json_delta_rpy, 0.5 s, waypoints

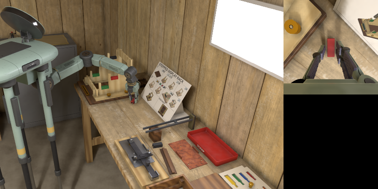R 611 -480 31, 26 2 -97, 6 -100 0, 32. Base. Camera -982 -1281 1051, 80 37 -48, 44 -90 4

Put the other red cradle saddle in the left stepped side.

{"arm": {"position": {"x": 0.1, "y": 0.0, "z": -6.3}, "rotation": {"roll": -0.3, "pitch": 0.4, "yaw": 0.0}, "grip": 0.10}, "base": {"forward": 0.0, "left": -0.1, "turn_left": 0.0}}
